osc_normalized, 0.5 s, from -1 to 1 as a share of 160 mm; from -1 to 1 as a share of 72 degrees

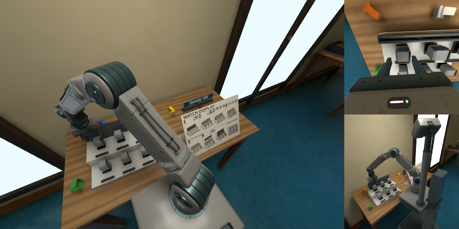R 524 313 186, 0 0 -100, -3 -100 0, 56. Base. Camera -7 112 787, 59 -32 -74, -47 -88 0

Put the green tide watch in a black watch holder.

[-0.364, 0.443, -0.067, 0.002, -0.002, 0.464, -0.38, 0.000, 0.000, 0.000]
